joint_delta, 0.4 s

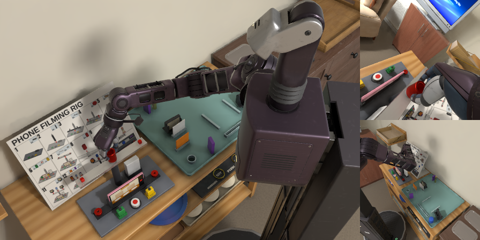R joints 35 34 -39 85 67 -66 -38, 518 -128 202, 0 -2 -100, 47 88 -2, 16, tips 11 19 105, 13 57 105, 5 38 59, -8 34 52, -18 33 48. Torso joints 830. Base. Camera 188 528 1184, 9 -65 -76, -99 -13 -1

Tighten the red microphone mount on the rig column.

R500500500501499500502504t492498500i508503500m500500499r500500499l500500500 B500500500
